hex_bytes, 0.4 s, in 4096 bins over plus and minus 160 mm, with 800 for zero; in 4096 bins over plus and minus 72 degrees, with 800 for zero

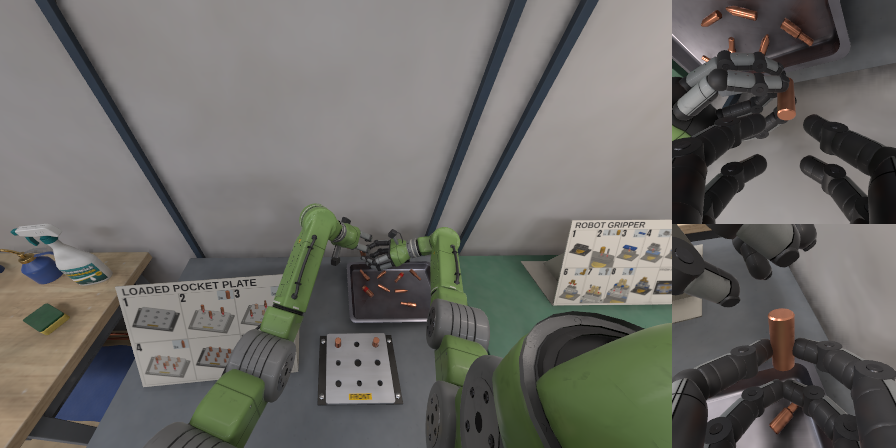R 109 662 531, -85 50 16, 21 4 98, 11, tips 18 -14 146, 18 13 146, -18 4 146, -18 -6 146. L 75 584 530, 48 77 42, -84 25 48, 27, tips 18 22 146, 18 -22 147, -18 -21 146, -18 21 146. Base. Camera 776, 0 68 73, 100 0 0

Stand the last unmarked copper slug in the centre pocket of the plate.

7FC806801800800800FFF8008008008008008008008008008008008008118148888077F1801C76800800800800800800800800800800800800800800800
